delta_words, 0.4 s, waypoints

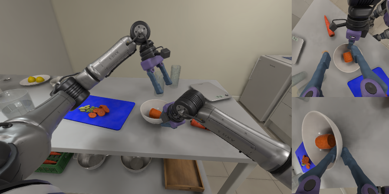R 77 390 414, -24 82 52, 38 57 -72, 4. L 71 235 455, 45 87 -21, -57 10 -81, 60. Camera 1330, 0 54 84, 100 0 0

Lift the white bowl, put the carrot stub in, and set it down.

R right 0 tipaway 0 open 30 L right 0 tipaway 0
